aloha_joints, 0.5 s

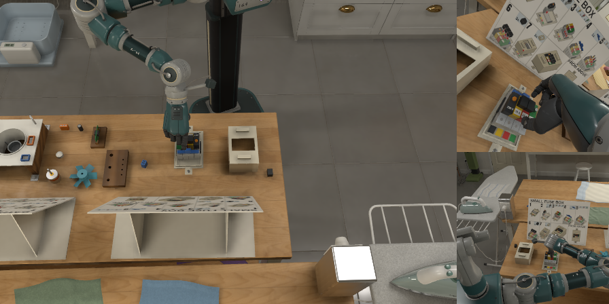R joints 88 91 -99 127 48 -64 69, 443 -364 84, 1 0 -100, 93 -38 0, 29, tips 15 16 124, 15 77 125, 6 43 74, -10 40 64, -22 39 58. Torso joints 694. Base. Camera 1096 -512 1172, -44 21 -87, 38 92 2
[1.530, 1.594, -1.722, 2.217, 0.844, -1.119, 1.209, 0.31, 0.015, 0.016, 0.124, 0.015, 0.077, 0.125, 0.006, 0.043, 0.074, -0.010, 0.040, 0.064, -0.022, 0.039, 0.058, 0.694, 0.000, 0.000, 0.000]

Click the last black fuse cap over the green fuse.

[1.576, 1.557, -1.649, 2.227, 0.922, -1.235, 1.176, 0.30, 0.015, 0.016, 0.124, 0.015, 0.077, 0.125, 0.006, 0.043, 0.074, -0.010, 0.040, 0.066, -0.022, 0.039, 0.059, 0.694, 0.000, 0.000, 0.000]
